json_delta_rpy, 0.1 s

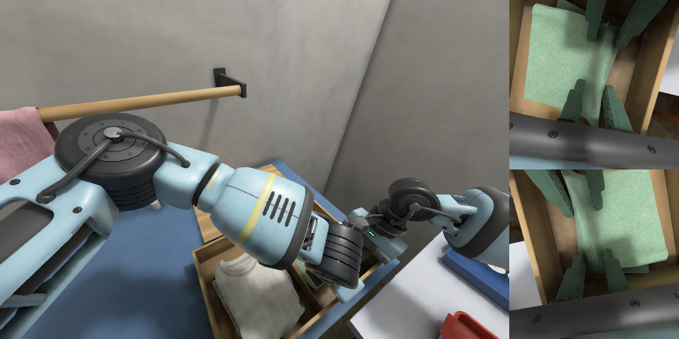R 421 -235 36, -11 35 -93, 87 49 8, 25. L 385 -171 37, 24 -27 -93, -86 -50 -7, 25. Base. Head 0 38. Camera 215 0 480, 79 0 -61, 0 -100 0

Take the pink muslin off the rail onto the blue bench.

{"right": {"position": {"x": -0.5, "y": -0.2, "z": 2.5}, "grip": 0.26}, "left": {"position": {"x": -0.5, "y": 0.3, "z": 2.4}, "grip": 0.25}}
